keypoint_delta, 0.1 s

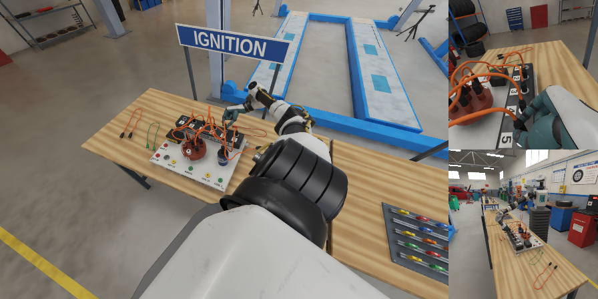R 9 601 581, -43 71 -56, -79 0 61, 2, tips 16 35 124, 16 60 125, 7 45 62, -10 43 56, -22 42 51. Base. Head -52 55. Camera 736, 0 82 57, 100 0 0

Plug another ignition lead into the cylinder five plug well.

R500502501496497499503497494t507537481i508465481m500500500r500500500l500500500 B500500500
